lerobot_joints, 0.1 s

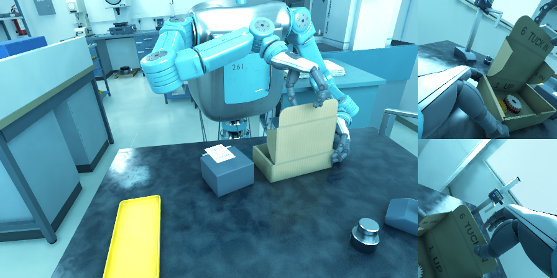R joints 88 27 -76 122 31 -87 62, 528 -27 232, 34 -1 -94, 87 39 31, 48, tips 15 15 124, 21 78 125, 4 78 125. L joints 13 31 -23 104 77 -33 24, 476 84 41, -2 -91 -40, -100 3 0, 96, tips 15 19 118, 21 -114 119, 4 -113 121. Torso joints 245. Base. Camera 1023 -439 477, -84 25 -48, 32 94 -8
{"right_j1.pos": 87.6, "right_j2.pos": 26.8, "right_j3.pos": -76.0, "right_j4.pos": 121.6, "right_j5.pos": 30.7, "right_j6.pos": -86.9, "right_j7.pos": 62.1, "right_grip.pos": 50, "right_thumb_x.pos": 15.3, "right_thumb_y.pos": 15.0, "right_thumb_z.pos": 124.3, "right_index_x.pos": 21.2, "right_index_y.pos": 78.4, "right_index_z.pos": 125.4, "right_middle_x.pos": 4.4, "right_middle_y.pos": 77.8, "right_middle_z.pos": 125.1, "left_j1.pos": 12.5, "left_j2.pos": 30.6, "left_j3.pos": -23.1, "left_j4.pos": 104.0, "left_j5.pos": 76.8, "left_j6.pos": -32.8, "left_j7.pos": 23.6, "left_grip.pos": 100, "left_thumb_x.pos": 14.8, "left_thumb_y.pos": 19.0, "left_thumb_z.pos": 118.3, "left_index_x.pos": 21.2, "left_index_y.pos": -113.7, "left_index_z.pos": 118.6, "left_middle_x.pos": 4.4, "left_middle_y.pos": -112.6, "left_middle_z.pos": 121.1, "t1.pos": 244.7, "forward.pos": 0.0, "left.pos": 0.0, "turn_left.pos": 0.0}

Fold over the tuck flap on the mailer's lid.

{"right_j1.pos": 86.1, "right_j2.pos": 27.0, "right_j3.pos": -77.0, "right_j4.pos": 121.6, "right_j5.pos": 28.8, "right_j6.pos": -86.0, "right_j7.pos": 62.5, "right_grip.pos": 42, "right_thumb_x.pos": 15.3, "right_thumb_y.pos": 19.0, "right_thumb_z.pos": 124.3, "right_index_x.pos": 21.2, "right_index_y.pos": 73.3, "right_index_z.pos": 125.4, "right_middle_x.pos": 4.4, "right_middle_y.pos": 72.8, "right_middle_z.pos": 125.1, "left_j1.pos": 12.6, "left_j2.pos": 30.6, "left_j3.pos": -23.1, "left_j4.pos": 103.9, "left_j5.pos": 76.9, "left_j6.pos": -32.9, "left_j7.pos": 23.4, "left_grip.pos": 100, "left_thumb_x.pos": 14.8, "left_thumb_y.pos": -1.9, "left_thumb_z.pos": 124.0, "left_index_x.pos": 21.2, "left_index_y.pos": -100.2, "left_index_z.pos": 123.4, "left_middle_x.pos": 4.3, "left_middle_y.pos": -104.6, "left_middle_z.pos": 122.7, "t1.pos": 244.7, "forward.pos": -0.1, "left.pos": 0.0, "turn_left.pos": 0.0}
